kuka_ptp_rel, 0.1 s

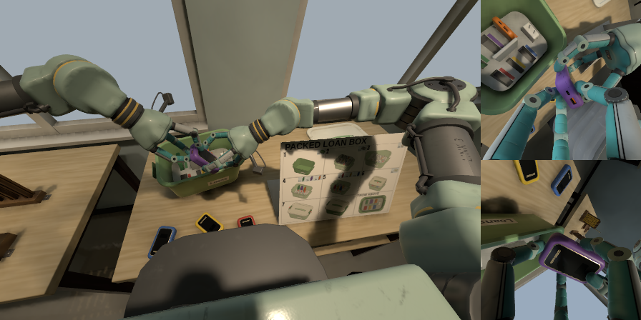R joints 98 40 -105 119 -71 29 140, 424 26 1030, -2 83 -56, -2 55 83, 62, tips 0 -36 146, 36 21 146, -34 20 146. L joints 107 47 -96 120 -85 67 -39, 424 77 1070, 2 -56 -83, 1 -83 56, 14, tips 0 33 146, 5 -3 148, -6 -3 147. Torso joints 362. Base. Head -9 49. Camera 103 -11 1394, 65 -10 -76, -15 -99 0

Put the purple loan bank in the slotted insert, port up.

R: GRIP(47.1)
L: PTP_REL {A1 -0.01, A2 -0.03, A3 0.02, A4 0.07, A5 -0.04, A6 -0.04, A7 0.13}
L: GRIP(15.3)
L: SET_thumb({thumb_x 0.0, thumb_y -2.6, thumb_z -0.3})
L: SET_index({index_x -2.2, index_y 1.0, index_z -2.0})
L: SET_middle({middle_x 2.6, middle_y 1.0, middle_z -2.0})
